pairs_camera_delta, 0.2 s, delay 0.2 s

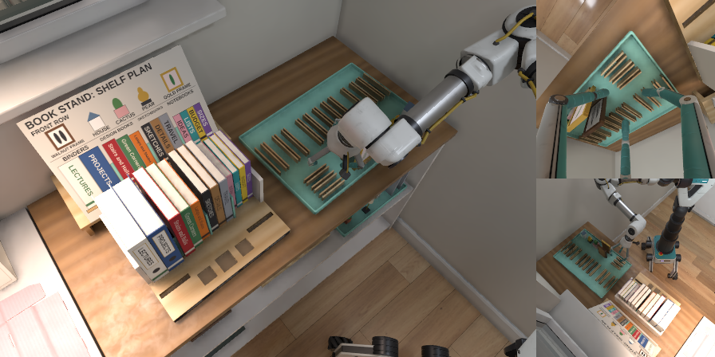R 164 -61 1050, -7 17 98, -82 -57 4, 72, tips 0 -42 199, 36 21 199, -37 21 200. Base. Camera 1007, 0 -52 -85

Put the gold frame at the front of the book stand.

position x=+94 y=-51 z=+7 rotation rx=-10.5 ry=+0.8 rz=+11.6 grip=+1 index index_x=+0 index_y=+0 index_z=+0 middle middle_x=-1 middle_y=+0 middle_z=+0 | base forward=+0 left=+0 turn_left=+0.0
